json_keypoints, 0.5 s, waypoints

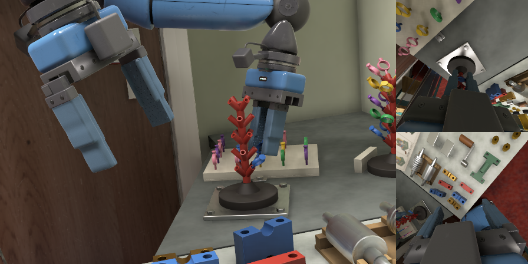R 433 -205 213, 34 1 -94, -46 -87 -18, 94. L 576 147 87, -26 -20 -95, 62 -79 0, 22. Base. Camera 548 -781 350, -8 97 -24, 99 5 -11
{"right": {"points": [391.8, -206.7, 325.5, 459.4, -155.7, 223.1, 406.4, -254.5, 202.4]}, "left": {"points": [606.5, 170.4, 200.7, 588.8, 130.4, 87.0, 563.0, 163.2, 87.1]}, "base": [0.0, 0.0, 0.000]}

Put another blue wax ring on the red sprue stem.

{"right": {"points": [393.0, -205.2, 325.1, 459.8, -154.8, 221.9, 407.0, -253.9, 202.3]}, "left": {"points": [602.6, 168.2, 194.7, 586.7, 125.8, 81.0, 557.3, 163.4, 81.1]}, "base": [0.1, -0.6, 0.000]}
